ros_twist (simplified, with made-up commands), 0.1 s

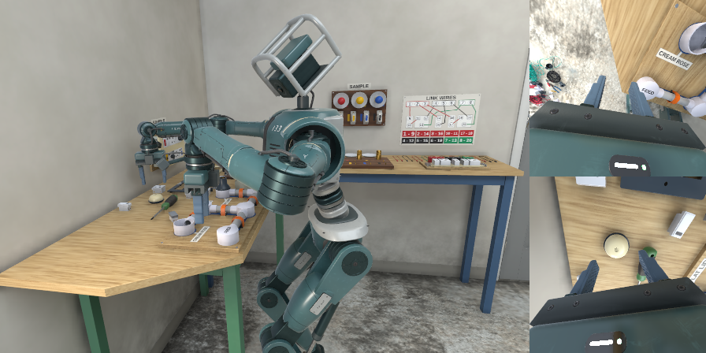R 600 -233 941, -1 -1 -100, -99 -11 1, 71. L 338 285 985, 4 0 -100, -12 -99 0, 42. Base. Camera 220 1024 1277, -5 -96 -26, -100 7 -4

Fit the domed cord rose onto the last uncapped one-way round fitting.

right_twist: {linear: {x: 0.004, y: 0.000, z: -0.044}, angular: {x: 0.00, y: 0.00, z: 0.00}}
right_gripper: {position: 0.071}
left_twist: {linear: {x: -0.026, y: 0.218, z: 0.034}, angular: {x: -0.04, y: -0.04, z: -0.45}}
left_gripper: {position: 0.042}
cmd_vel: {linear: {x: 0.000, y: 0.000}, angular: {z: 0.00}}
